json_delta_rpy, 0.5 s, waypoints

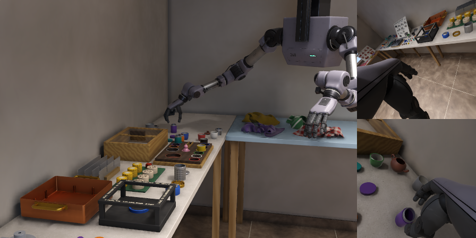R 389 -707 78, 0 0 -100, 84 -54 0, 53, tips 15 13 125, 24 81 126, 5 80 126, -11 40 66, -27 38 59. L 592 425 246, 0 0 -100, -100 0 0, 96, tips 15 12 123, 26 -105 124, 5 -106 125, -16 -106 122, -40 -102 103. Base. Camera 2035 1323 628, -63 -75 -20, -77 64 0

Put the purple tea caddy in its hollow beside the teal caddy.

{"right": {"position": {"x": 0.0, "y": 0.0, "z": -24.0}, "rotation": {"roll": -0.3, "pitch": 0.2, "yaw": 0.7}, "grip": 0.36, "thumb": {"thumb_x": 0.0, "thumb_y": 10.1, "thumb_z": 0.0}, "index": {"index_x": -1.1, "index_y": -10.1, "index_z": 0.0}, "middle": {"middle_x": 0.0, "middle_y": -11.3, "middle_z": 0.0}, "ring": {"ring_x": 0.0, "ring_y": 0.0, "ring_z": 0.4}, "little": {"little_x": -0.4, "little_y": 0.5, "little_z": -0.5}}, "left": {"position": {"x": 0.0, "y": 0.1, "z": 0.0}}, "base": {"forward": -0.2, "left": 0.5, "turn_left": 0.0}}
